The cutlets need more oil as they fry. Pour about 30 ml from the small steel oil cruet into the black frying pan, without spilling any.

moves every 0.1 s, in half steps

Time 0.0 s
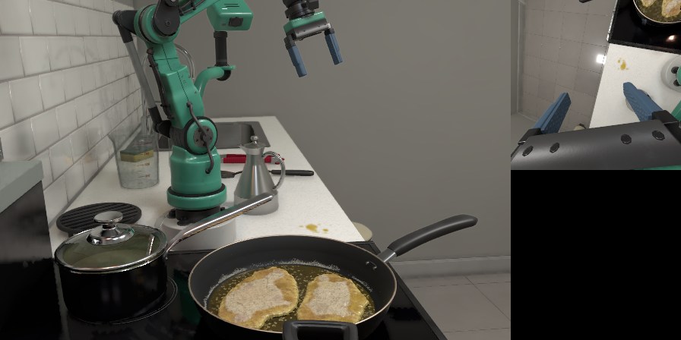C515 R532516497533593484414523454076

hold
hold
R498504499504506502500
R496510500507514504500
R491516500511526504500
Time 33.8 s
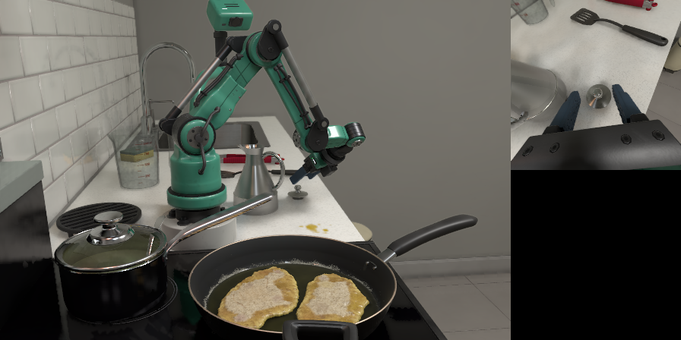C515 R525580526449565556574500568046

hold
hold
hold
hold
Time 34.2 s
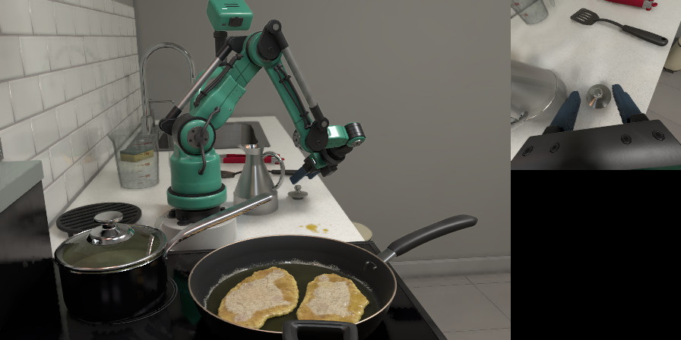C515 R525580526449565556574500568046

hold
hold
hold
hold
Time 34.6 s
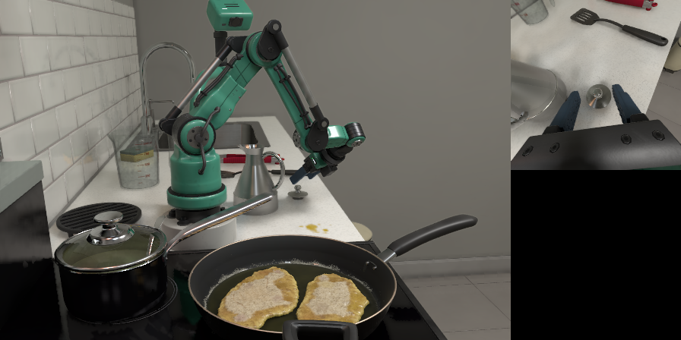C515 R525580526449565556574500568046

hold
hold
hold
hold
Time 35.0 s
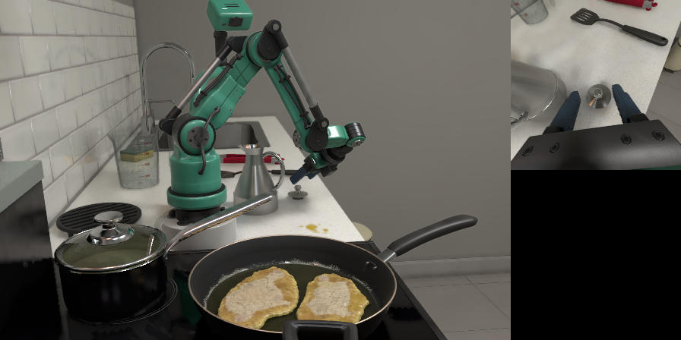C515 R525580526449565556574500568046

hold
hold
hold
hold
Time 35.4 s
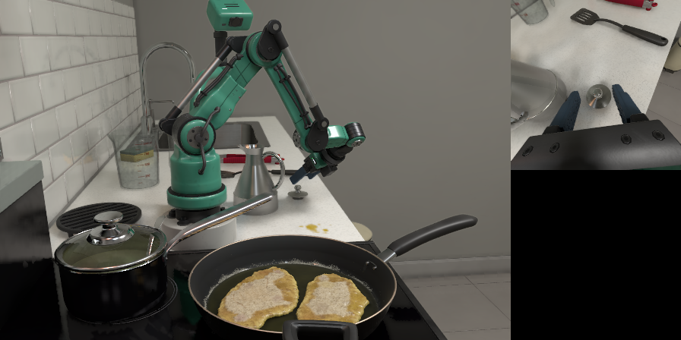C515 R525580526449565556574500568046

hold
hold
hold
hold
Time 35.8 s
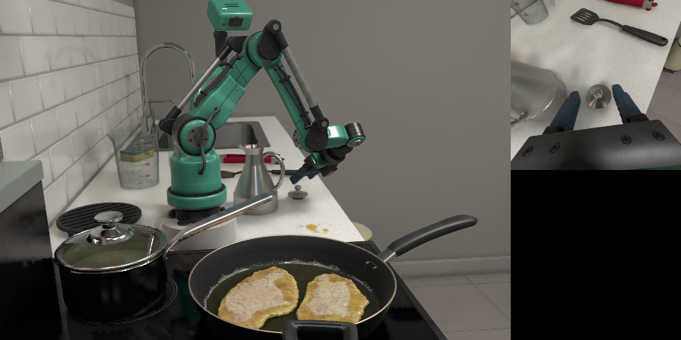C515 R525580526449565556574500568046

hold
hold
hold
hold
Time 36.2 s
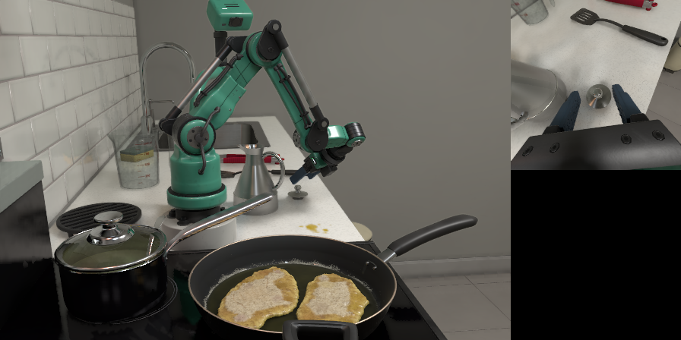C515 R525580526449565556574500568046

hold
hold
R499504502
R498508504
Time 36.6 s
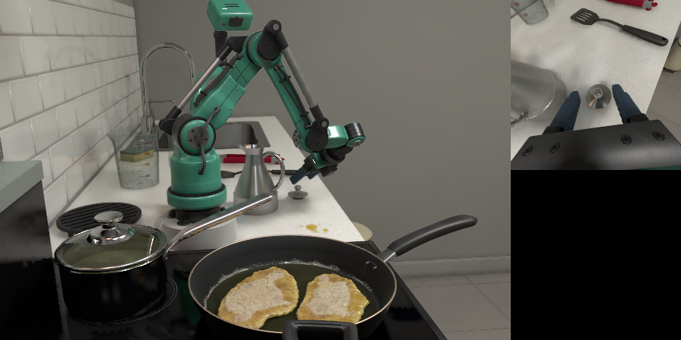C515 R525580527449565556574500568046

R497516505
R496522507
R492524510
R492520511
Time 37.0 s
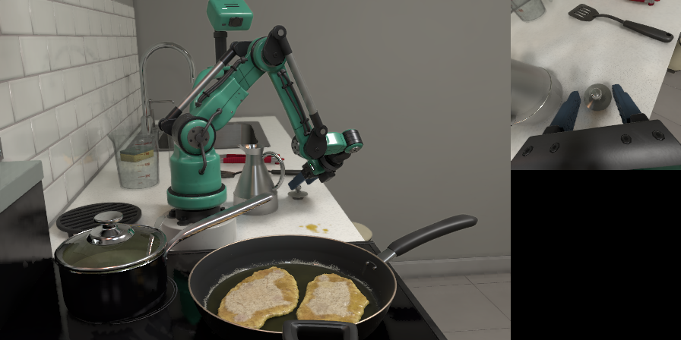C515 R524584528449565556574500568046

R492514510
R494510506
hold
R499502502
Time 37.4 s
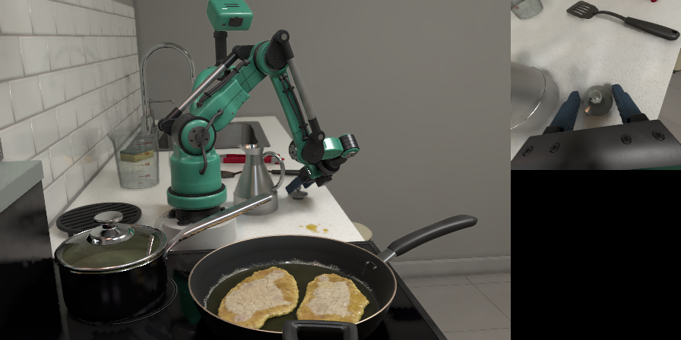C515 R522587529449565556574500568046

hold
R500500500499500502460
R500498500499500502460
R500498500500500500460
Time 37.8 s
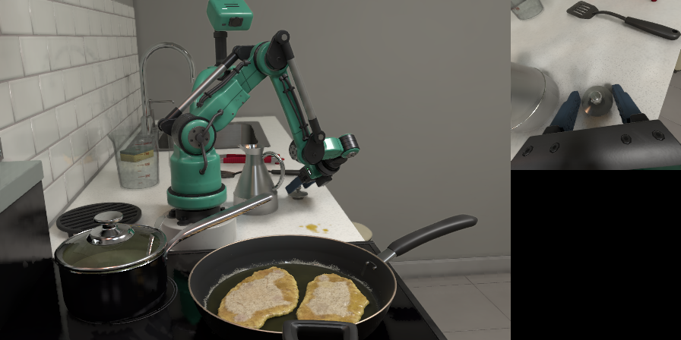C515 R522587530448564556574500568046

R500500500
R500500500500500500462
R500500500
hold
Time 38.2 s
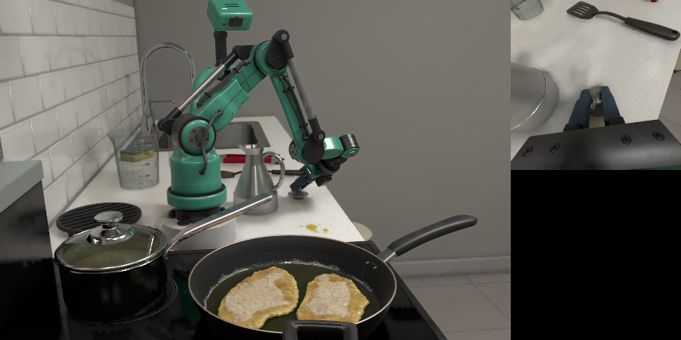C515 R522586530448564556574500568015

hold
hold
hold
hold
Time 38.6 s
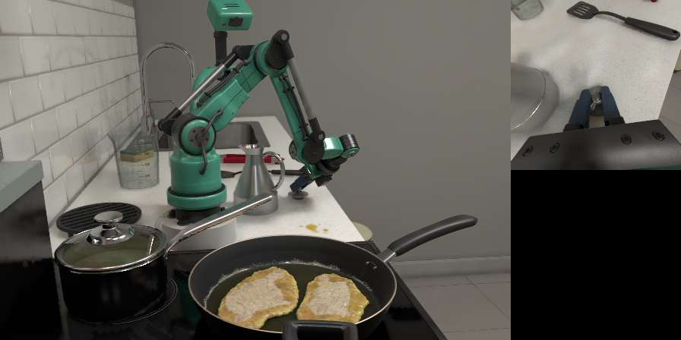C515 R522586530448564556574500568015

R500490500
R500474500
R498450499
R496426498
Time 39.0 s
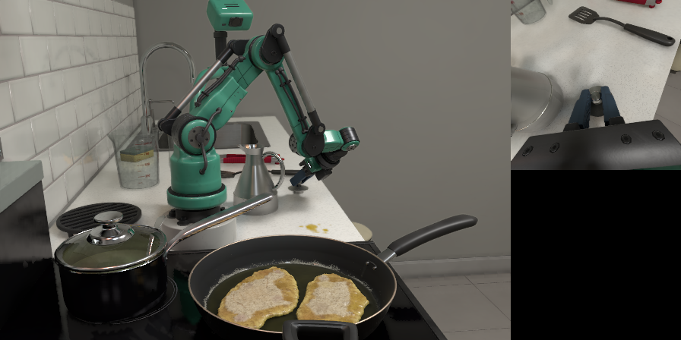C515 R522581530448565556574500568015

R492408493500502500500
R485398490502504501500
R469400481502508501500
R455408473500510500500
